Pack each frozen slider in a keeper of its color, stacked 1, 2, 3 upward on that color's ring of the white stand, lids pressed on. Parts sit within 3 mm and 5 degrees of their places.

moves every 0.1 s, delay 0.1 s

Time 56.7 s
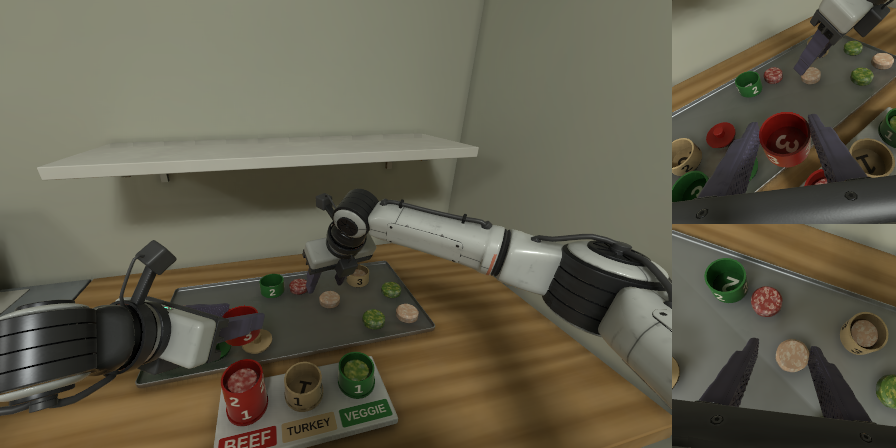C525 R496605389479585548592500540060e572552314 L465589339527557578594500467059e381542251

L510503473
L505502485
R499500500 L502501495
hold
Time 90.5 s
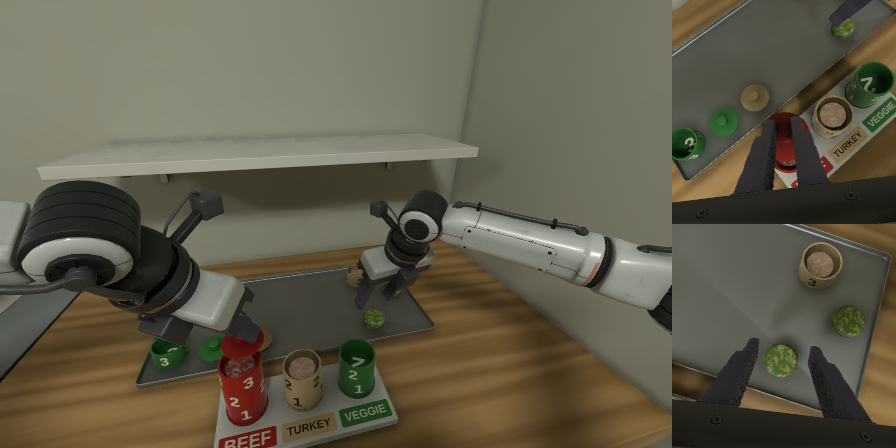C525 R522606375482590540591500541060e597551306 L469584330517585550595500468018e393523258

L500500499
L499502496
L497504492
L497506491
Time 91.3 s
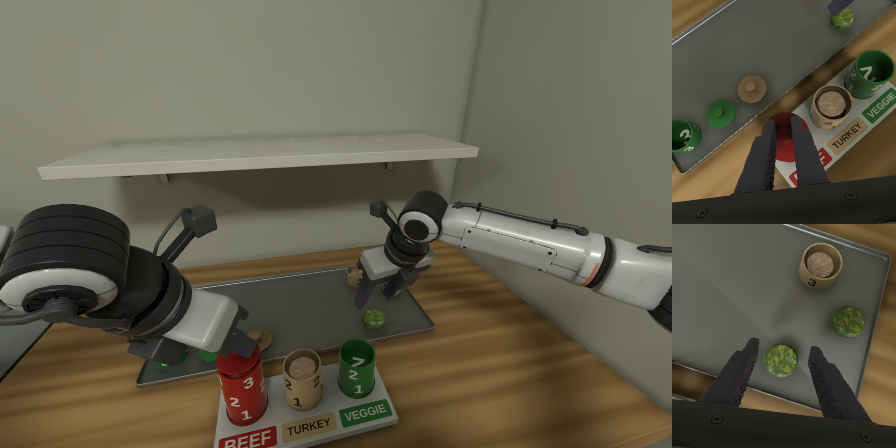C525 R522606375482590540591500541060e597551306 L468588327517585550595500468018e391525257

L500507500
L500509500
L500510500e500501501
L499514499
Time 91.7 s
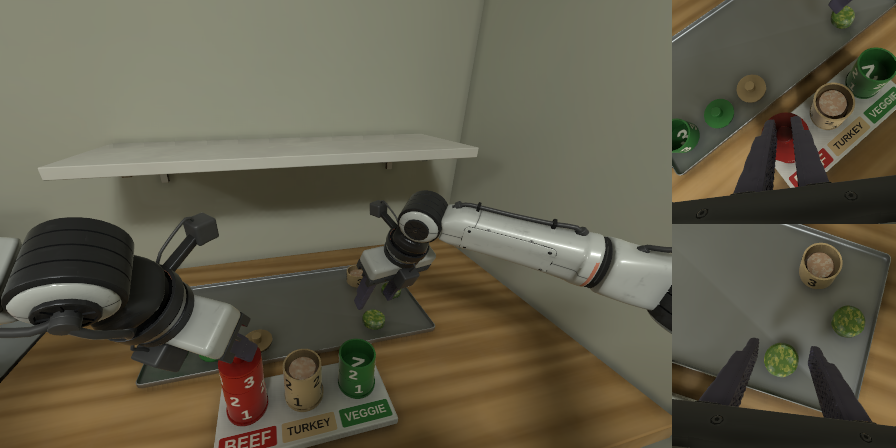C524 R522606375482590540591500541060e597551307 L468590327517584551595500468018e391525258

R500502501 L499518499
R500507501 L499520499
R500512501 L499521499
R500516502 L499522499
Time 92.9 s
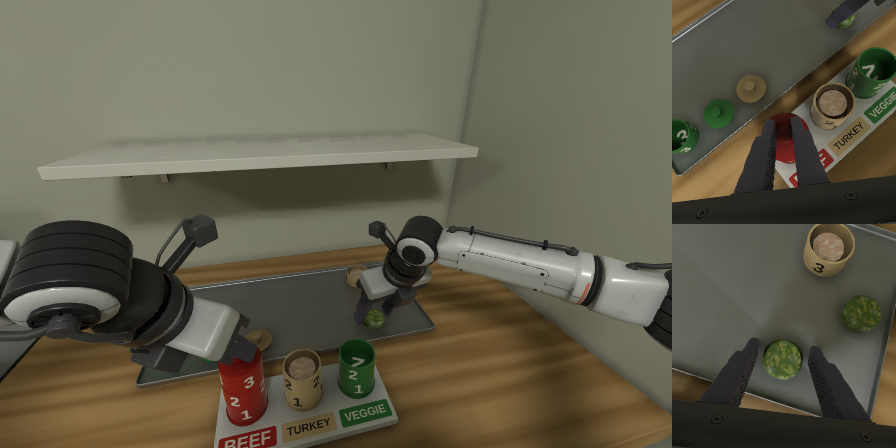C525 R522616375482590540591500541060e597555306 L468590327517584551595500468018e391525257

R500500500500501500484 L500503499499500500512
hold
hold
hold
hold
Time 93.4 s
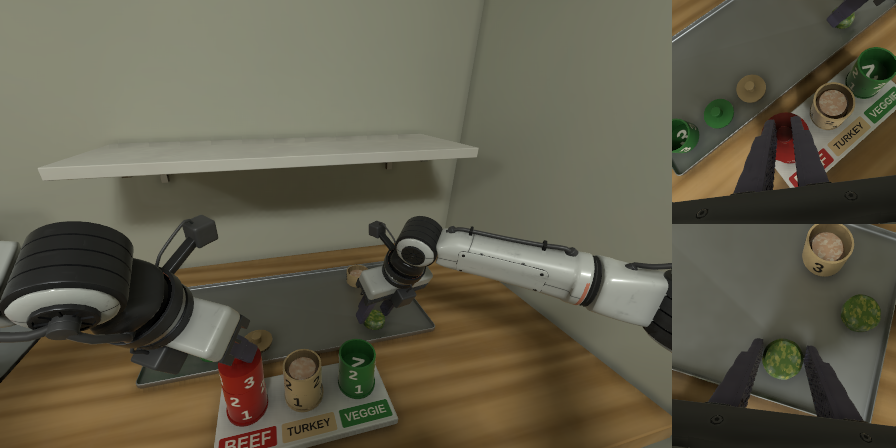C525 R522616375482590540592500540047e597555306 L468590327517584551595500468028e391525257

hold
R500499500 L499501500
R499492499 L499491500
R498484497500499500500 L497480501
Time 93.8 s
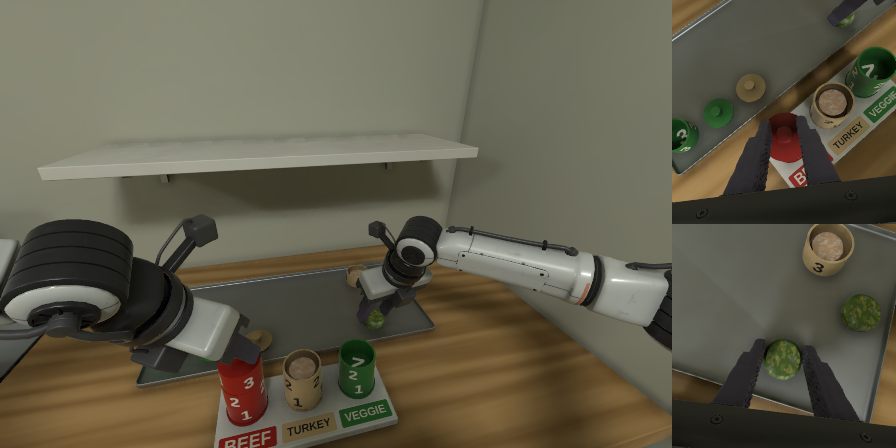C525 R522615374482590540592500540046e597555306 L468590327517585550595500468030e391525257

R496478492500498500500 L485480508499497500500
R493476485500497500500 L471488516498493501539
R490475479500497500500 L462500522497491501500e495500494
R488475476500496499500 L458508524497491501500
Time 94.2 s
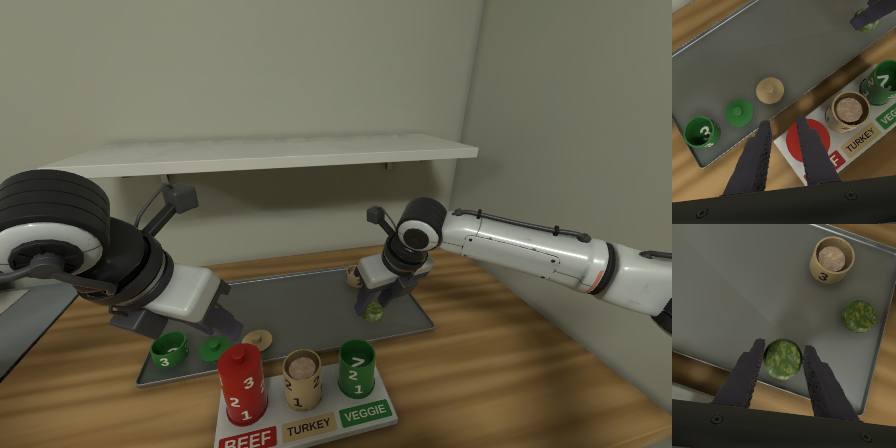C525 R520606370481590540590500543046e598552306 L460583332513586550597500474030e390523255

R487477473499495499500 L457514524498491500500
R486479471499495500500e501488500 L458519524498491500500e495508498
R486482470500495500500e501488499 L460523523498491501500e498511503
R486485470500495500500 L462525522498491501500
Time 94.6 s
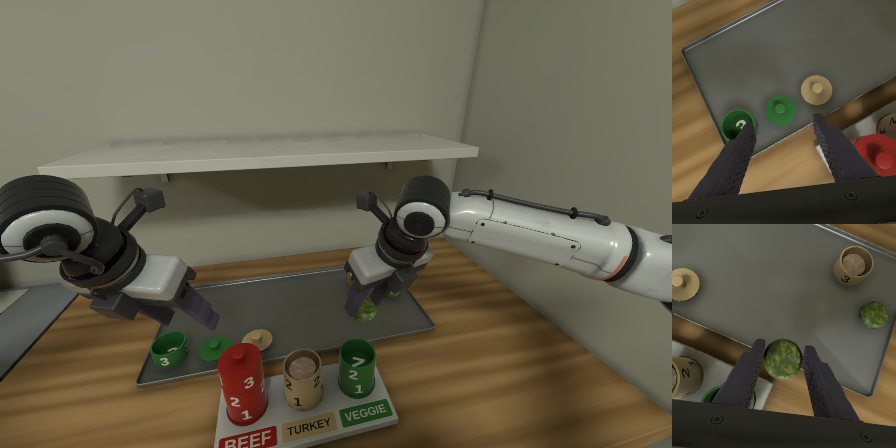C525 R513595356478590539586499550046e598546306 L439591343506588547599499489069e387528254

R485489470499494500500 L464528520498492501500
R486493471499494500500 L469528518498493501500
R489498475499496500500 L477524513499495500500
R491502481500497500500 L484519509499496500500
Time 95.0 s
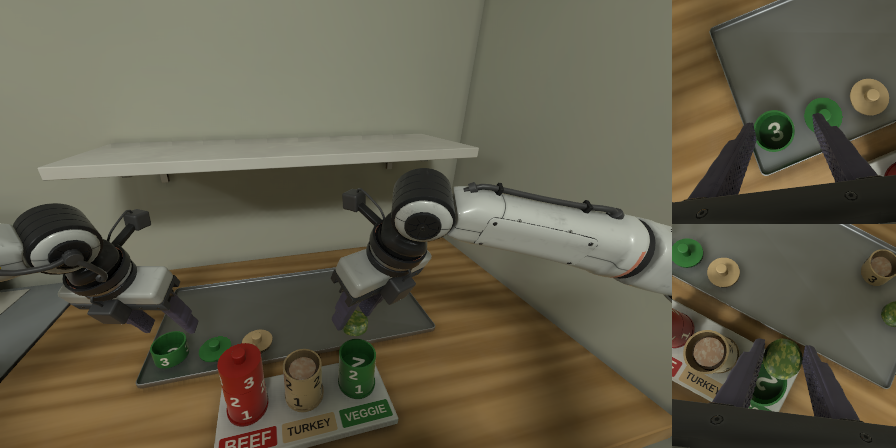C525 R508591344476590536582499557046e597544306 L426603351501590544600499499069e387534257

R495502490 L491511505
R499502497499499500500
hold
R500500500
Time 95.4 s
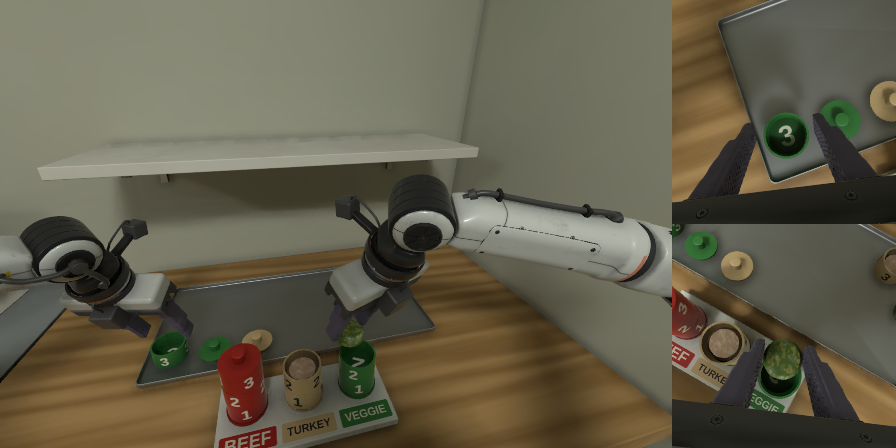C525 R506592341475590536581500558046e597544306 L423606352500590544600500502069e387536257

R500500499 L500501500
R504502495 L500505500
R508504490 L500510500
R508506489 L501512500
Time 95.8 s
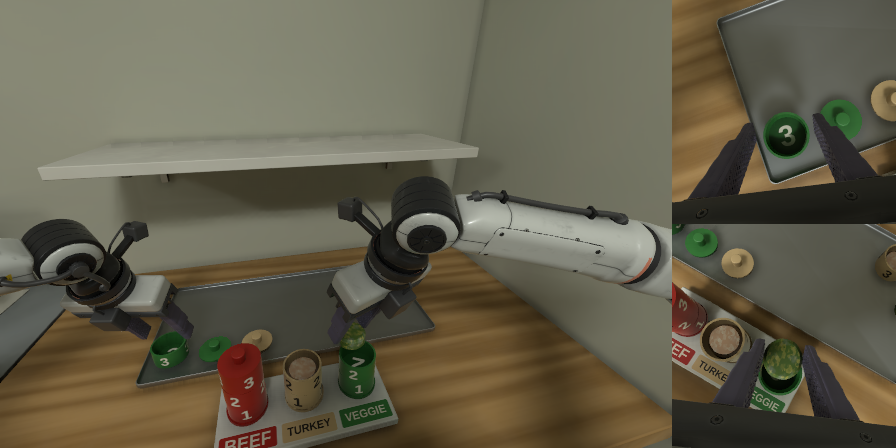C525 R508593339475590535581500558046e599545305 L423608352500590544600500502069e387537258

R506507492 L501512500
R503509496 L500512500
R501509499 L500511500
R500509500 L500507500
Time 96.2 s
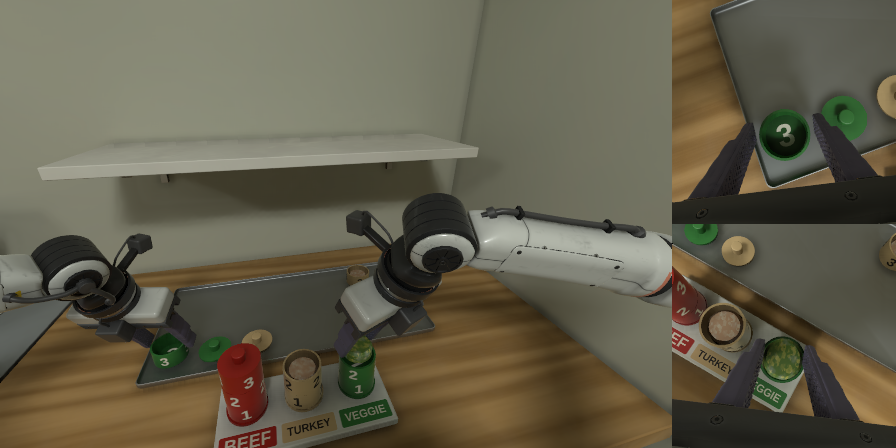C525 R510597337475590536581500558046e601547304 L424613352500590544600500502069e388539258

R500507500 L500504501
R500504500 L500502500
hold
hold
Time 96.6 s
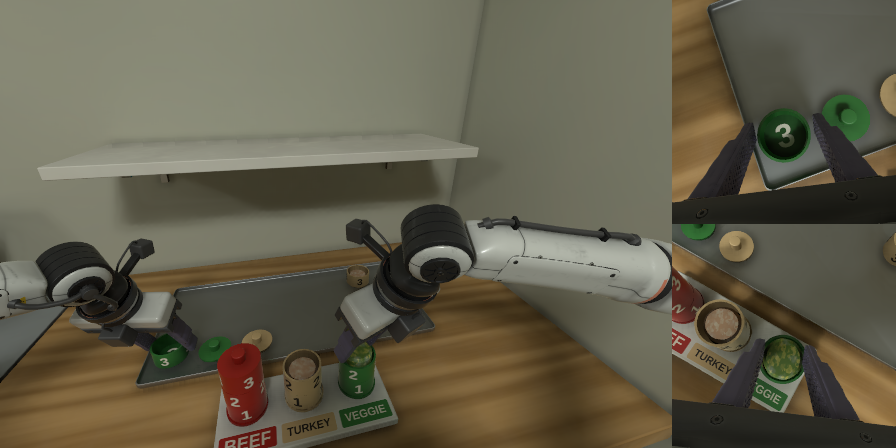C525 R510599337475590535581500558046e601548304 L424614352500590544600500502069e388539258

R500500500500500500510 L500500500500500500487
hold
hold
hold
hold
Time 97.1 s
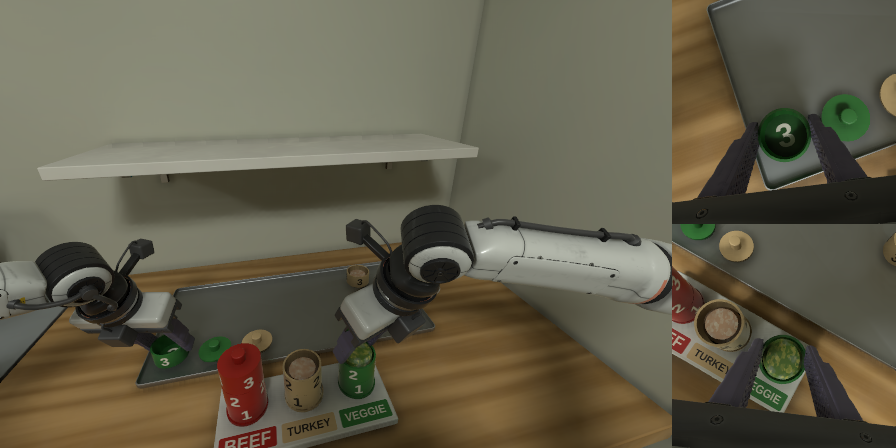C525 R510599337475590535581500558056e601548304 L424614352500590544600500502059e388539258

hold
R500498500 L500499500
R501492502 L504491500500501500500
R502487506501501501500 L510482499500502500500
R507489516501503501500 L522478497501504500500e505485502
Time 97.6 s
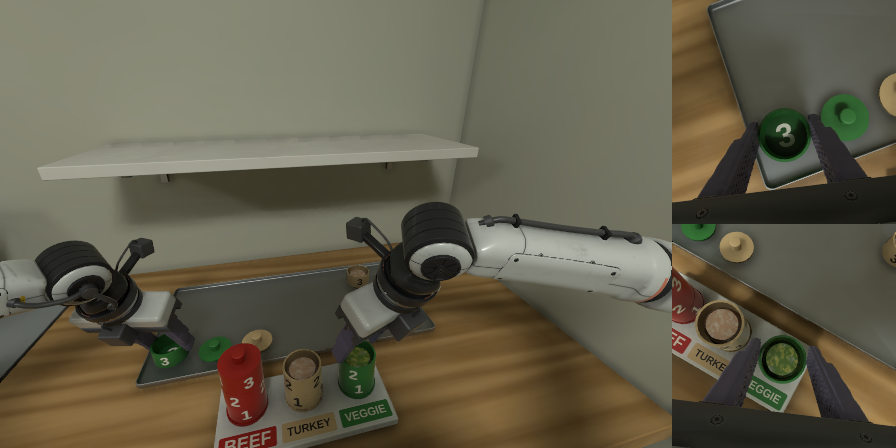C525 R510596337475590536581500558056e601547304 L425612352500590544600500501059e388538258

R511495525501504501504 L534479496500507500500e509486506
R514500532501504501500 L542480496500508500500
R515503535501505501500 L547482495500509500500
R515504535502506500500 L549483494500510500500
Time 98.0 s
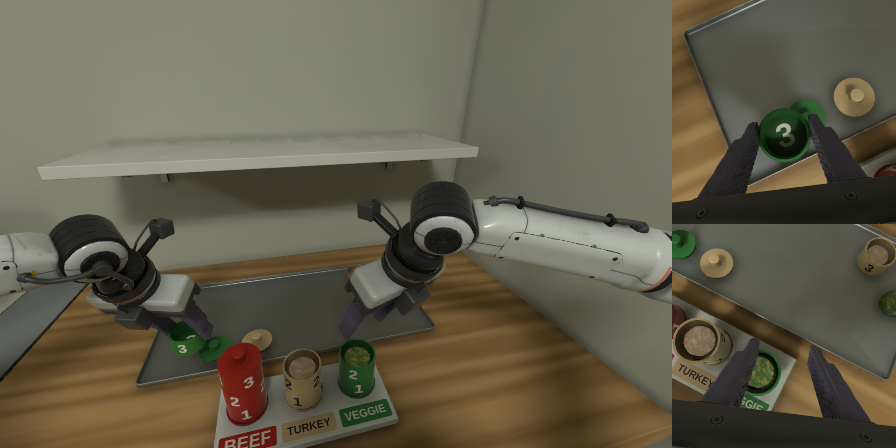C525 R515594349476589538585500553060e603547303 L440602350504590544600500490059e393532262

R515505535502505500500e501499499 L549485494500510500500
R514506535502505501500 L549486494500510500500
R515506535502505501500 L550487494500510500500e523490515
R515507534502505501500 L550488495500509500500e524491515
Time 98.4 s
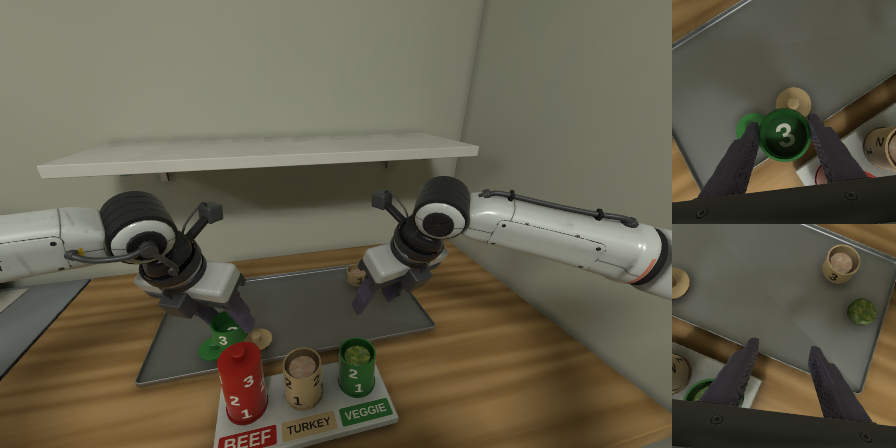C525 R521596364478588542589500546060e603547303 L462595348511590543597500475059e402528268

R515507534502506501500 L550489494500510500500e525493514
R515508534502506501500 L550491494500510499500e527495514
R514508534502505500500 L550491494500510499500
R514508535502505500500 L551493494500510500500
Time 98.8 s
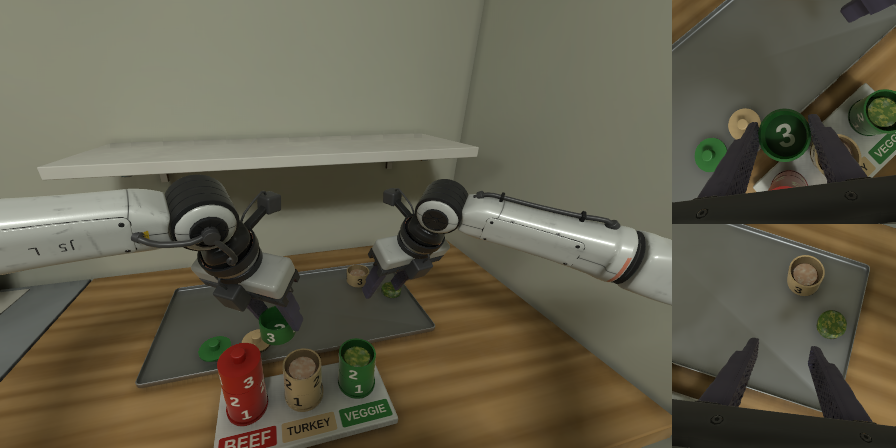C525 R528600379480587546592500539060e601549304 L484591345517590541592500461059e413526274

R514508534502505501500 L550495494500510500500
R514507533502505501500 L549498494500510500500
R513507530502505500500 L546499495500509499500
R510506525502504500500 L537501496500507499500
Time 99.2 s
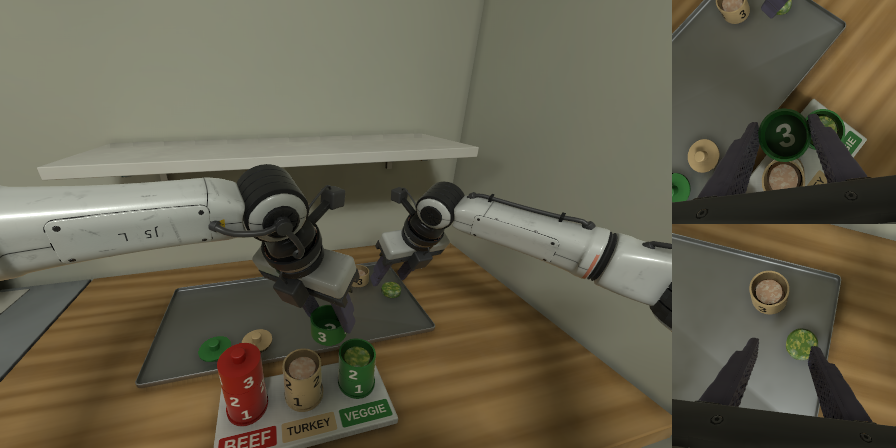C525 R534604394483586549595500532060e596551307 L506590342522590537585500448059e428527280

R508504519502503500500 L527502496500505500500
R504502510 L515502497500503500500
hold
L500500501501500499500
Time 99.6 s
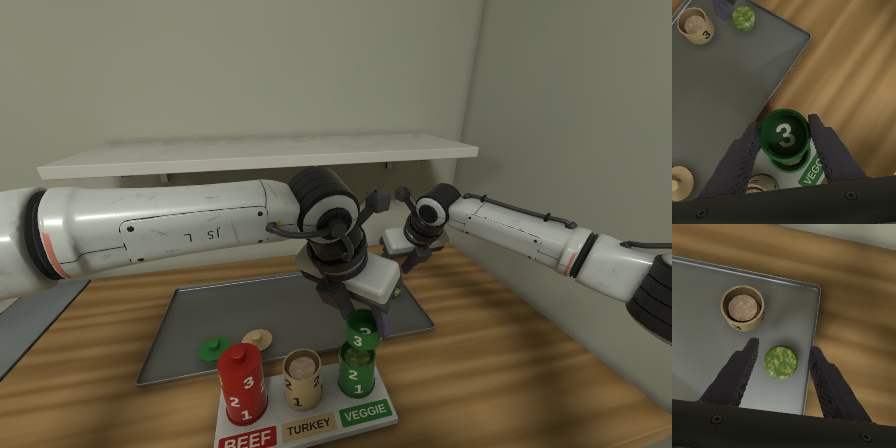C525 R537605401485585550596500529060e593552308 L516590341525590536582500443059e433527281

hold
hold
R500506500 L495502494
R500512500 L491504489
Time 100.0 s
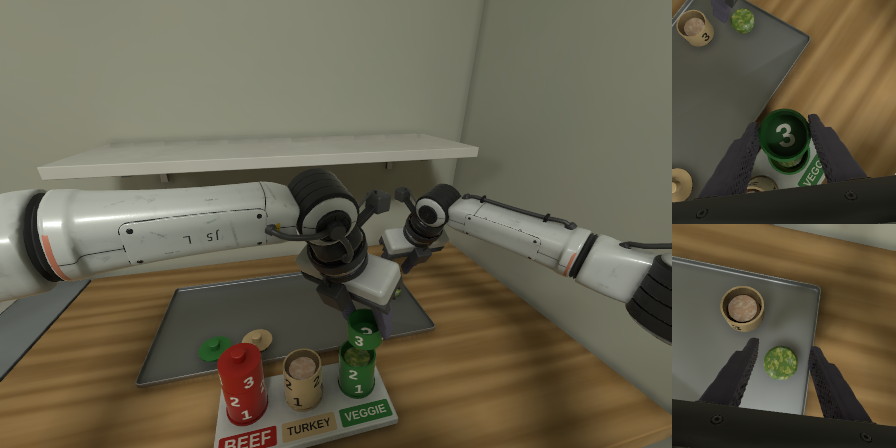C525 R537605401485585551596500528060e594552308 L516590341525590536582500443059e431527281

R500515500 L492505490
R500514500 L495506492
R500514500 L498506495
R500512500 L499506499
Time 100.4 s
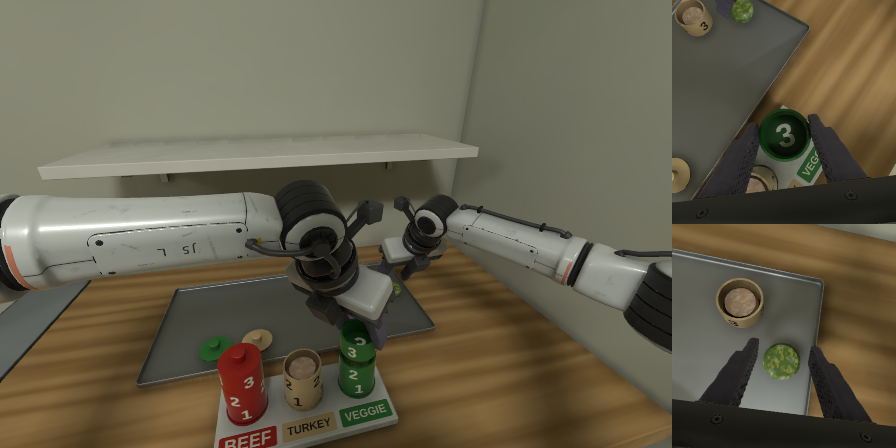C525 R537612401485585551596500528060e594555308 L513593337525590536582500443059e428527280

R500509500 L499506500
R500506500 L499506500
hold
L500502500
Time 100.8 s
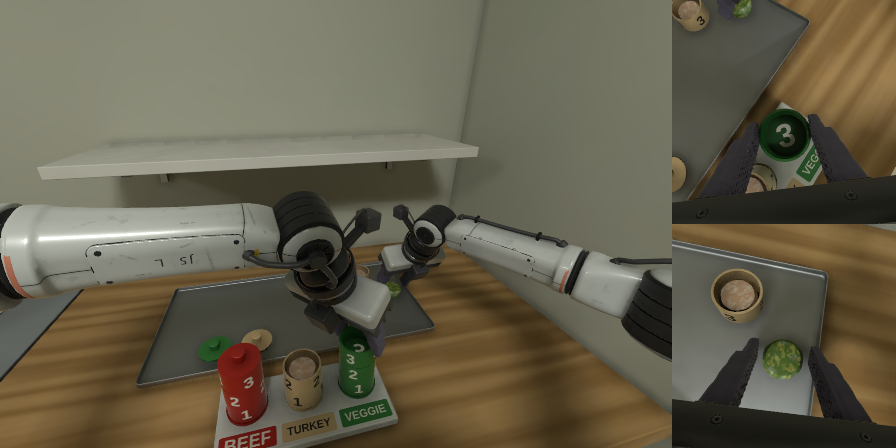C525 R537615401485585551596500528060e593556308 L512595337526590536582500443059e427528280

R500500500500500500484 L500502500499500500509
hold
hold
hold
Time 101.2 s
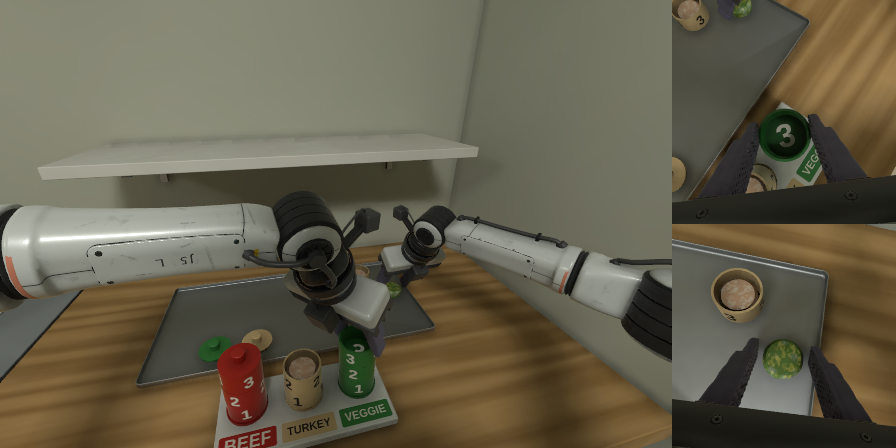C525 R537615401485585551596500529060e594556308 L512595337526590536582500443059e428529280

hold
hold
R500499500 L500498500
R499491498 L500489500
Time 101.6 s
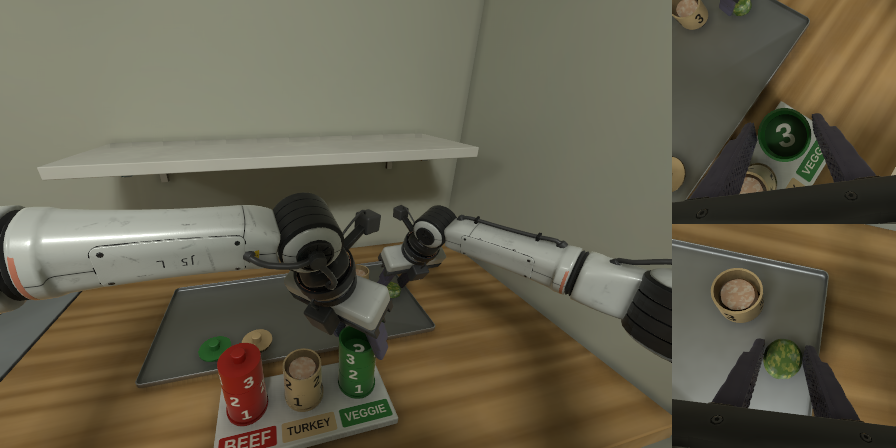C525 R537615401485585551596500528046e594556308 L512595337526590536582500443068e428529280

R497482494500499500500 L499478500
R493476486500497500497 L494471501501499500500
R490475477500496500500 L487472503500498500467
R486474471500496500500 L473487508500495500500
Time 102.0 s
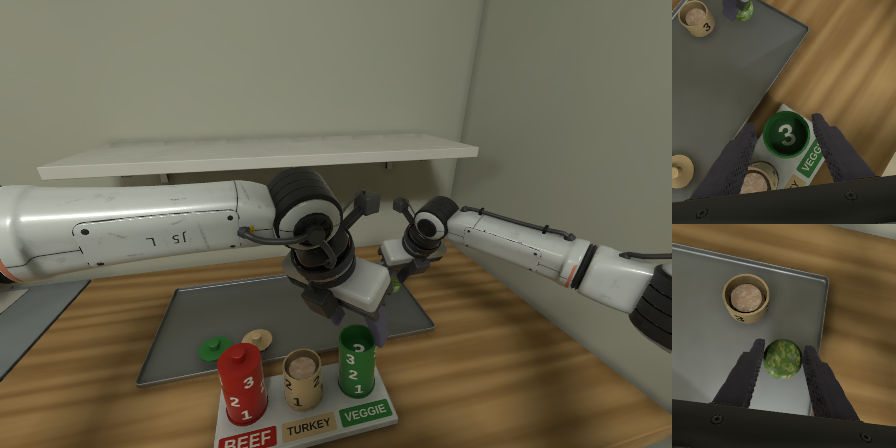C525 R535607396484585551595500531046e597553306 L510586337525590537582500443068e426524278

R484475467500495500500 L459504512500491500500e476498492
R482476465499494500500 L452514513500490500500
R482478464499494500500 L452516513500490500500
R481479463499494500500e508489495 L454518513500490501500
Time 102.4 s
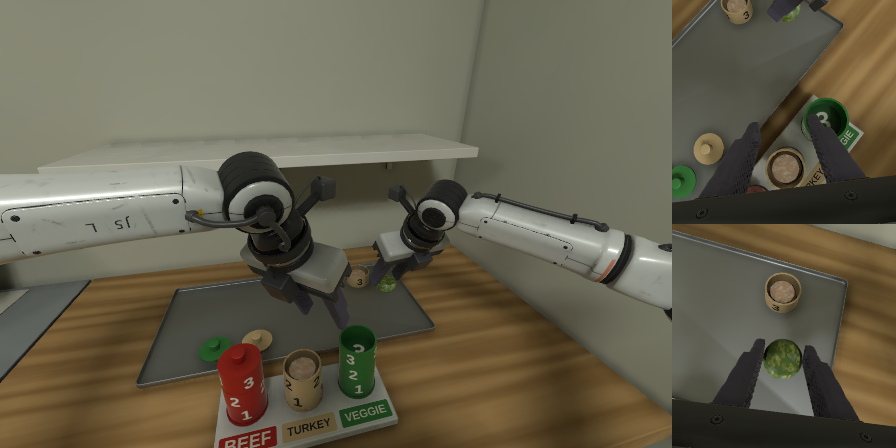C525 R528597382480585549592499538046e602549304 L493588342521590539589500454036e414525275

R481481462499494500500e506488496 L454518513500491501500
R481482461499494500500 L454518512500491500500
R481484461499494500500 L453518512500490500500
R481485461500494500500 L454518512500490500500
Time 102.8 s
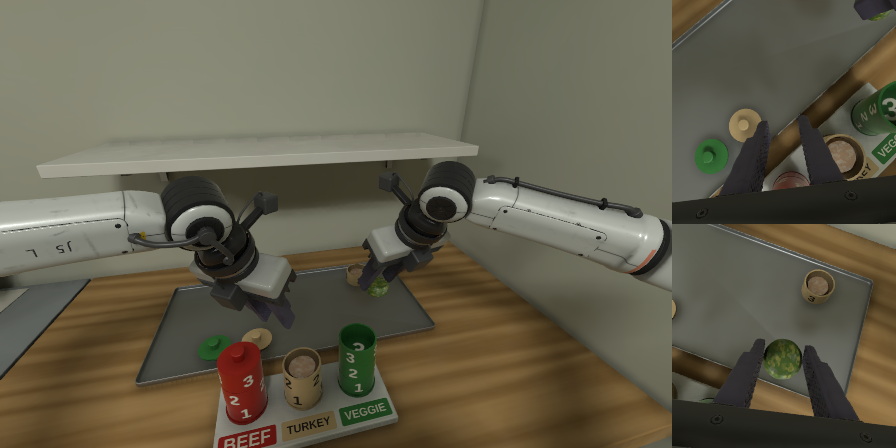C525 R521588367476585547589499545046e603545303 L475593347515590541594500466035e407528271

R481489460500494500500 L454518513500491501500e484507492
R481492461499494500500 L455516513500491501500e486505492
R482495464499494501500 L458514511500491500500
R485499470499495500500 L466511509500493500500
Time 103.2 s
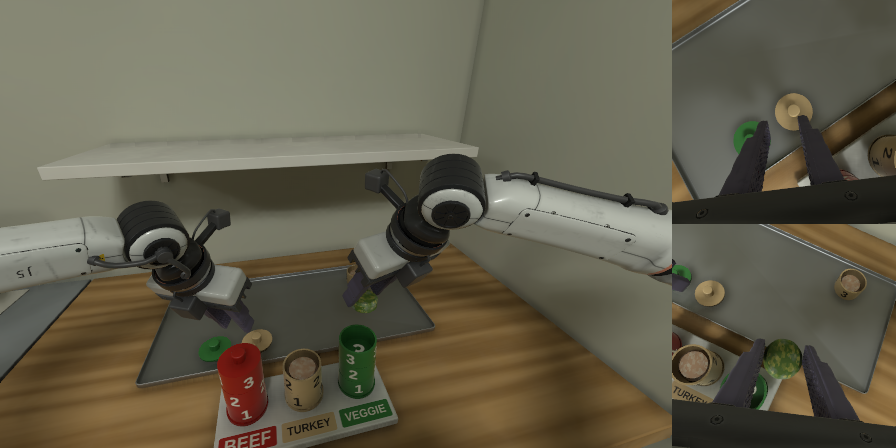C525 R511584348472585545584499554046e603542303 L453603353508590543598500481035e398534267

R489502477499496500500 L474507507500495500500
R494502488 L486504504500497500500
hold
hold
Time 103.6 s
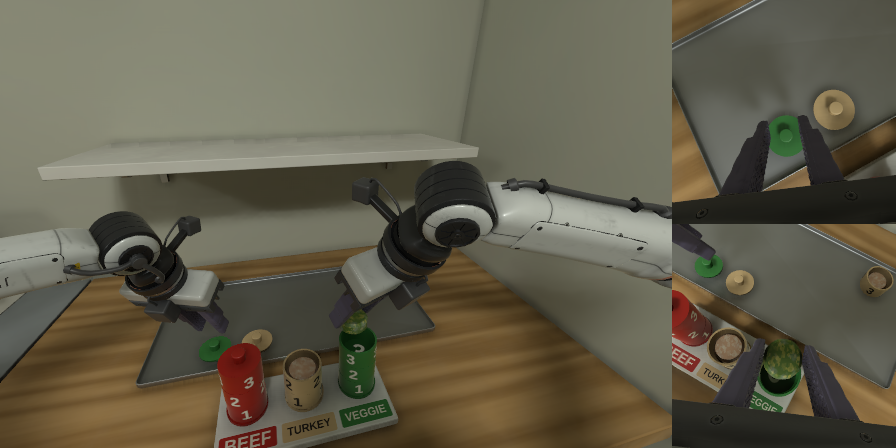C525 R508584340469585543582500558046e602542304 L443606356506590543599499487035e396535266

R500500500
hold
L500500500
R501501498 L500503500
R504503494 L500509500
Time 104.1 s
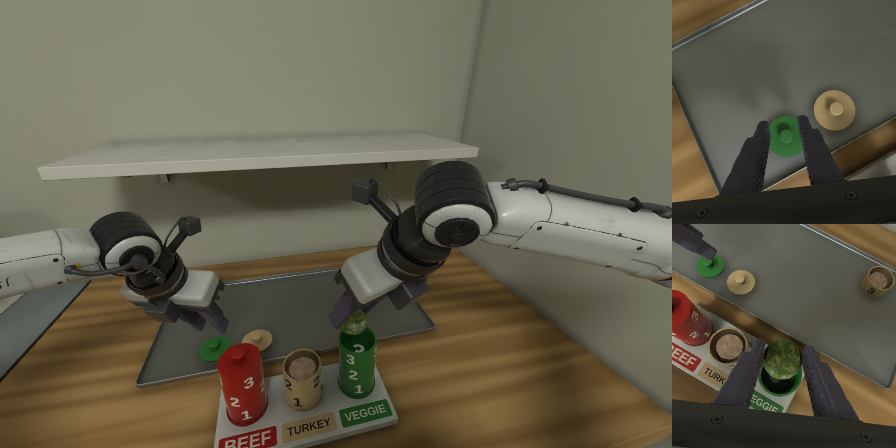C525 R508584340469585543582500558046e602542303 L443606356506590544599500487035e396536266

R506505492 L500514500
R505506493 L500516500
R503508495 L500516499
R501510498 L500514500
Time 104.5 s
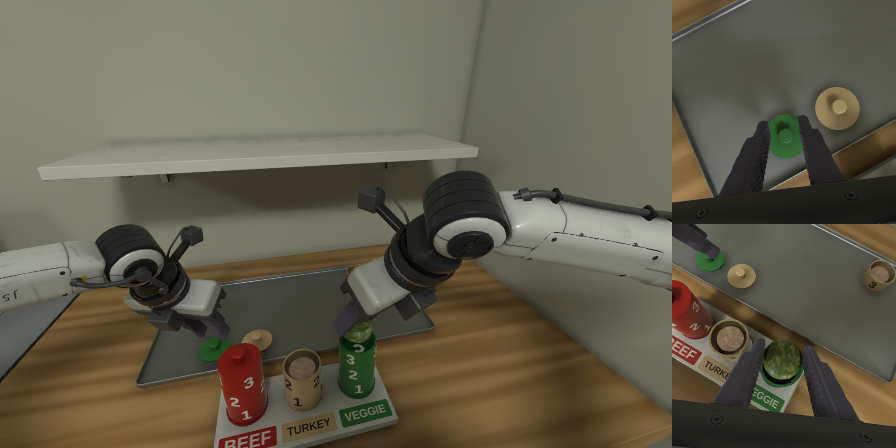C525 R509586337469585543581500558046e604543302 L443611356506590543599500487035e396538266

R501509500 L500511500
R501508500 L500508500
R500506500 L500504500
hold
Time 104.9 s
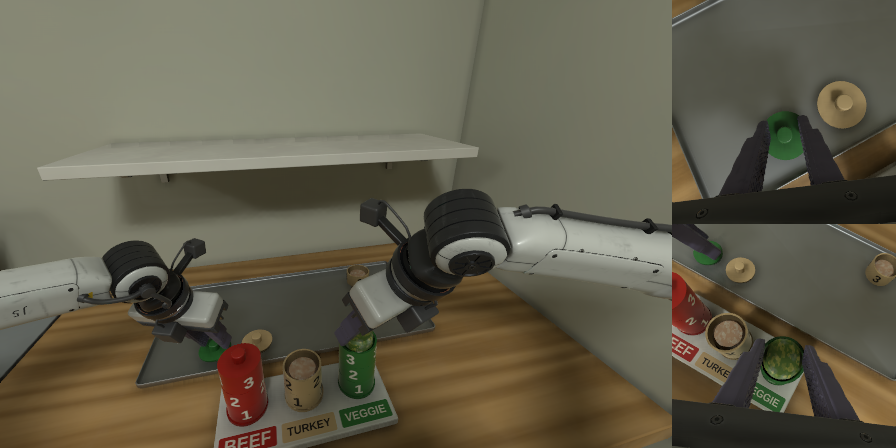C525 R510590336469585543581500558046e605545302 L443616355506590543599500487035e396540267

hold
R500499500500500500511 L500500500500500500480
hold
hold
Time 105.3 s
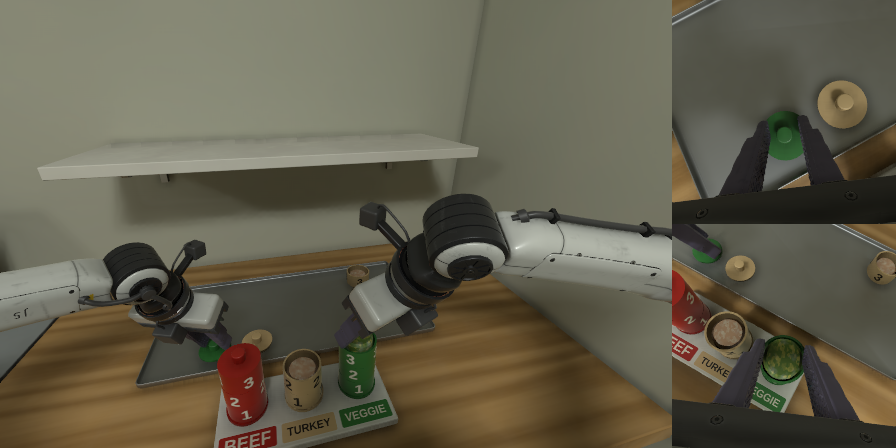C525 R510591336469585543582500558054e605545302 L443616356506590544599500487022e396540267

hold
R500499501 L500498500
R500493505501500500500 L503490499
R501488511502501501500 L508481499500501500500
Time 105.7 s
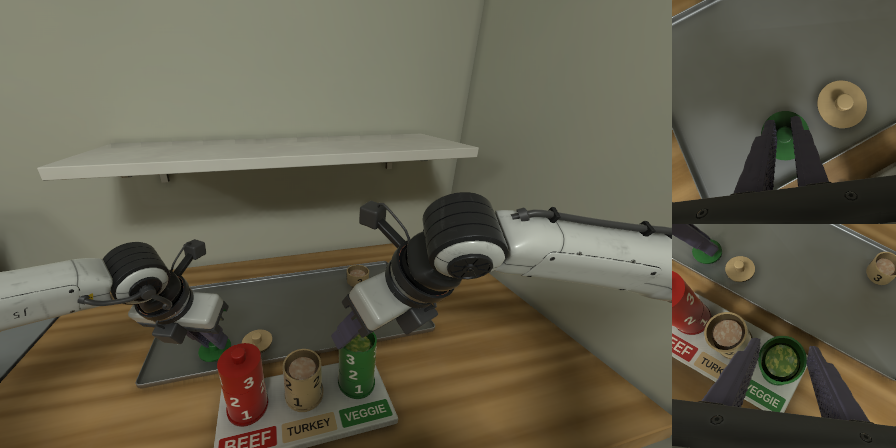C525 R510589337469585543582500558057e604545302 L444614355506590544599500487018e396540267

R502492522502502502500 L518476497500503501500
R503500535503503502512 L528475494500506501500
R504507543504503503500 L535474493500507500500e511485505
R504510545505504503500 L540475492500508499500e515484507
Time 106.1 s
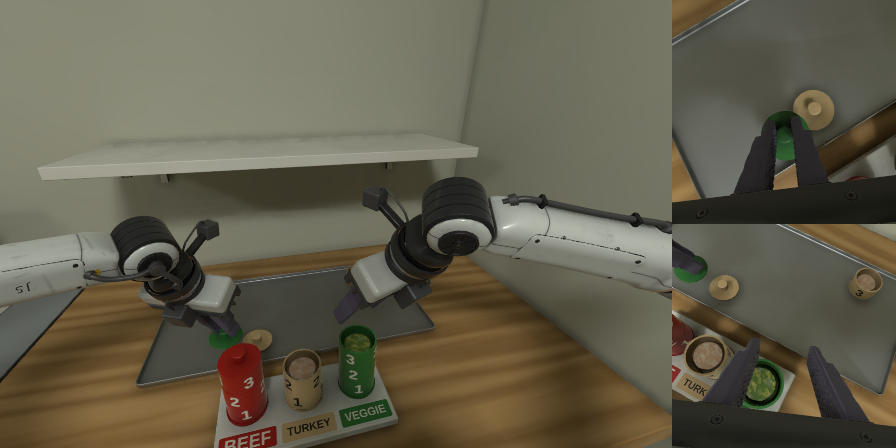C525 R511588351468582548584500555057e604546302 L455604353509590543598500480018e400534268

R505511546505504503500 L542476492500508500500
R504512546505504503500 L543478492500508500500
R504513546506504503500 L544480492500509500500
R504513546506504503500 L544481492499509500500
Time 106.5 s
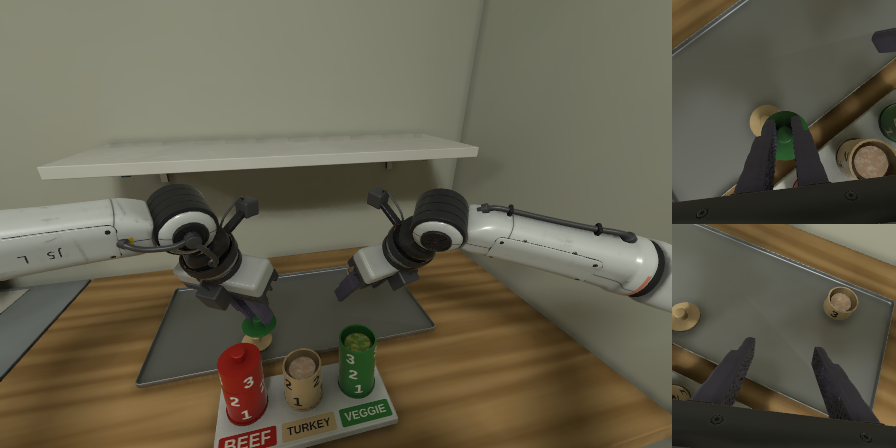C525 R513593371468577556587500550069e602551303 L474593350514590542595501468018e408528272

R504513546506504503500 L545482491499509499500
R503513546506504503500e487506507 L546484491500509499500
R503513546505504502500 L546486491501509500500
R504512546505504502500 L546488491501509500500
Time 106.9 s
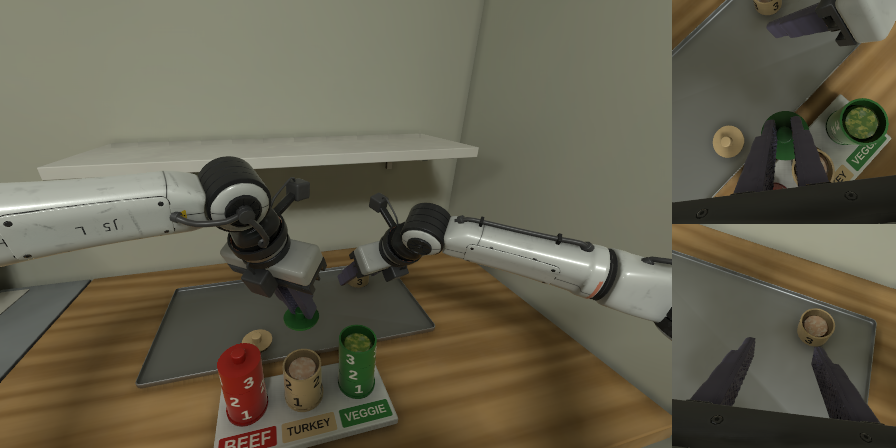C525 R514599392469571563590500544069e597554306 L494587346519590539589500455018e419525276

R504512544506504503500 L545492491500509500500
R503510541506504503500 L543495492500509499500
R502509533504503502500 L535499493500507499500
R501505525504502501500 L526501495500505499500
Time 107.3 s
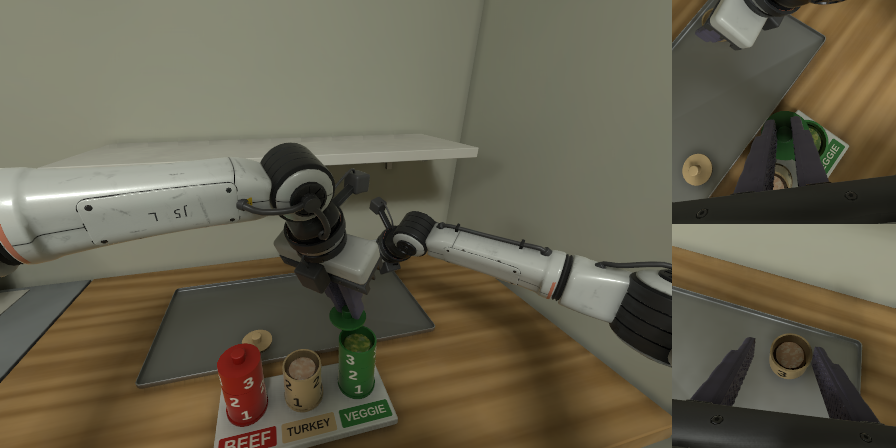C525 R516604409470566569592500540069e589558309 L512584342524590536583500444018e430525280

R501502514 L514501497500503500500
hold
R500500500 L500500500
hold
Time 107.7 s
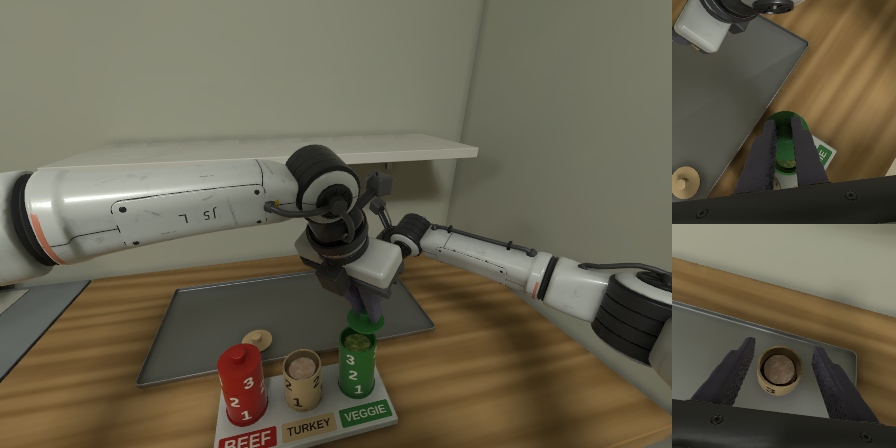C525 R516605413470564571592500539069e587559310 L516585341525590536582500442018e433525280

L499501499
L496503495
L492505490
L492506490
